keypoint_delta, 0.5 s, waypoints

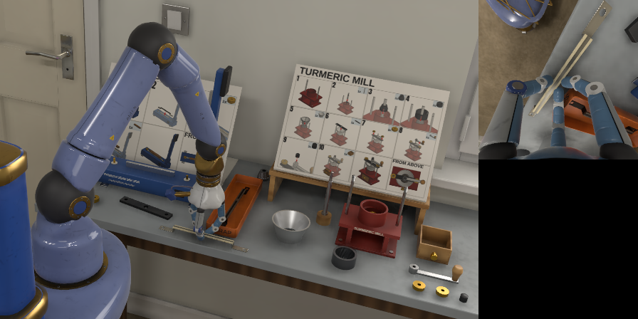R -12 925 1319, -1 100 1, 29 -1 96, 14, tips 0 -18 147, 12 8 146, -10 7 146. Base. Camera 947, 4 47 88, 100 -9 0

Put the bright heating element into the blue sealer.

R500488500501500505499500496t500502499i499499499m501498499 B500500500
